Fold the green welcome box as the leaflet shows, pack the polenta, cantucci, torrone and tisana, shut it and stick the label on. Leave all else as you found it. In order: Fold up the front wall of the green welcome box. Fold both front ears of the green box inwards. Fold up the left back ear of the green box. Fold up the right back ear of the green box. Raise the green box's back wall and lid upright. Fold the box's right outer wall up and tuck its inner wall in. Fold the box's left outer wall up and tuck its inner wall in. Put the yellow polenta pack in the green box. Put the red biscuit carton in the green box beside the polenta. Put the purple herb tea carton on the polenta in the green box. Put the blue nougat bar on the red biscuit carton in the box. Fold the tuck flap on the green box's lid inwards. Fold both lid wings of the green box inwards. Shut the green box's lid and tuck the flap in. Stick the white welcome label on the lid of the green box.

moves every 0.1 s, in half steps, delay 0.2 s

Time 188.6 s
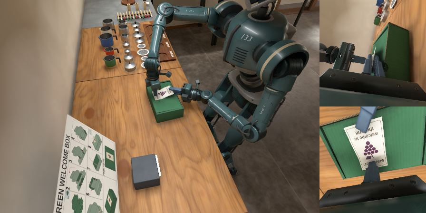C547 R487707470506600502526500403000e502616532 L507703476409510541513599504012e601694393

L532496493
L538498490
L536498487
L532500475
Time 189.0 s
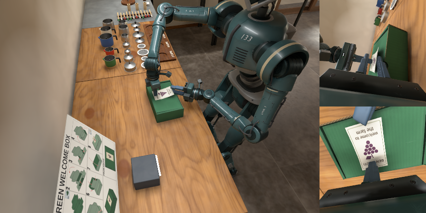C547 R487707470506600502526500403000e502616532 L511702475409511541513599503024e603694391

L524502463
L515510463
L508516471
L504512485
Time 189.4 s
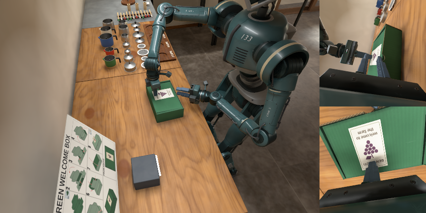C547 R487707470506600502526500403000e502616532 L518702470409511541513599503024e610692386

hold
hold
R512506505
R524506508
